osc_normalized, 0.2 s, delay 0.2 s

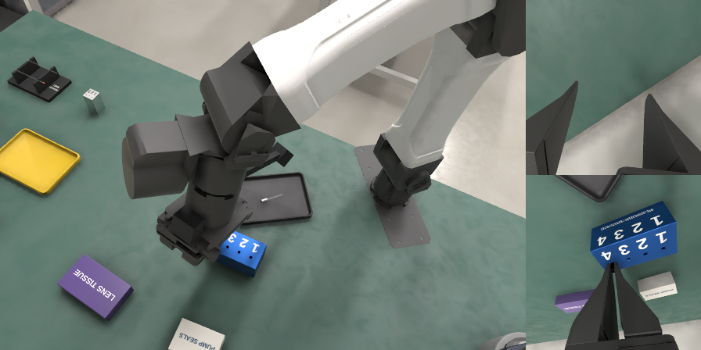R 362 -241 903, 22 21 -95, -70 71 -1, 5. L 387 218 967, -5 -4 -100, -1 100 -4, 75. Camera 382 -18 1409, -17 -52 -84, -98 19 8

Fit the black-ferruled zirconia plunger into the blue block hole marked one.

[0.001, 0.000, 0.092, 0.000, 0.000, 0.000, 1.00, 0.000, 0.000, 0.000, 0.000, 0.000, 0.000, -1.00]
